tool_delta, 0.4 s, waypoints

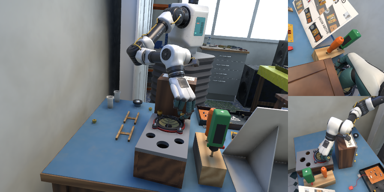R 164 318 653, -3 100 6, 42 7 -91, 10, tips 15 35 124, 24 61 126, 6 59 125, -10 42 56, -22 41 51. Base. Camera 456, 2 36 93, 100 -7 0

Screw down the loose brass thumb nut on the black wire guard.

R501500500500498473506t500496500i500505500m500503500r500499500l500499500 B500500500
